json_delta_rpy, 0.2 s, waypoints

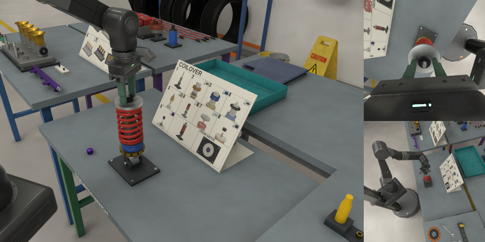R 473 -184 287, 0 0 -100, -100 2 0, 43. Base. Camera -267 -629 724, 80 29 -52, 35 -94 2

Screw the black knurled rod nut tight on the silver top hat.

{"arm": {"position": {"x": -0.4, "y": 0.1, "z": 0.3}, "rotation": {"roll": -0.4, "pitch": 0.0, "yaw": 29.5}}, "base": {"forward": -0.1, "left": -0.1, "turn_left": 0.0}}
